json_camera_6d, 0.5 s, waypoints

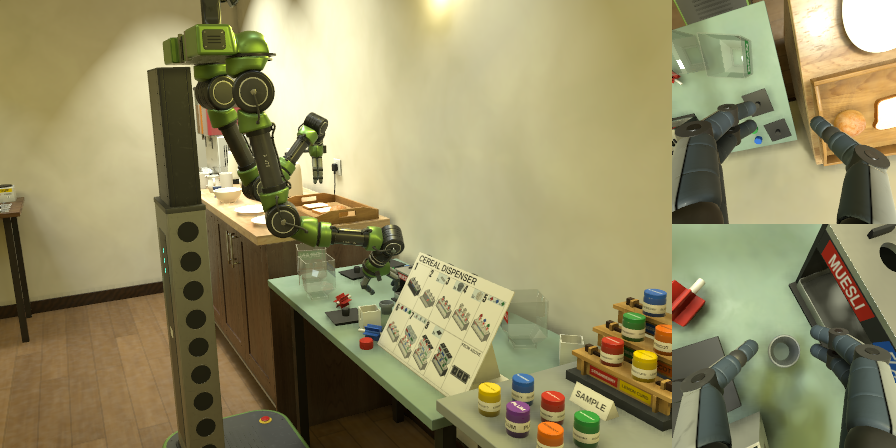R 157 215 2067, 24 65 72, 96 -28 -6, 58, tips 0 -38 146, 12 37 147, -12 37 147. L -76 -187 2516, 4 97 22, -9 -22 97, 59, tips 0 38 145, 12 -38 146, -12 -38 147. Base. Camera 1494, -4 -98 -22
{"right": {"position": [0.157, 0.215, 2.067], "rotation": [-0.159, -0.706, 0.690, 0.958, -0.279, -0.065], "gripper": 0.058, "thumb": [0.000, -0.038, 0.146], "index": [0.012, 0.037, 0.147], "middle": [-0.012, 0.037, 0.147]}, "left": {"position": [-0.076, -0.187, 2.516], "rotation": [-0.995, 0.057, -0.081, -0.092, -0.219, 0.971], "gripper": 0.059, "thumb": [0.000, 0.038, 0.145], "index": [0.012, -0.038, 0.146], "middle": [-0.012, -0.038, 0.147]}, "base": [0.000, 0.000, 0.000]}

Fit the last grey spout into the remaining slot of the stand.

{"right": {"position": [0.159, 0.209, 2.065], "rotation": [-0.574, -0.487, 0.658, 0.810, -0.456, 0.369], "gripper": 0.058, "thumb": [0.000, -0.038, 0.146], "index": [0.012, 0.037, 0.147], "middle": [-0.012, 0.037, 0.147]}, "left": {"position": [-0.076, -0.187, 2.516], "rotation": [-0.995, 0.057, -0.081, -0.092, -0.219, 0.971], "gripper": 0.060, "thumb": [0.000, 0.039, 0.145], "index": [0.012, -0.038, 0.146], "middle": [-0.012, -0.038, 0.146]}, "base": [0.000, 0.000, 0.000]}
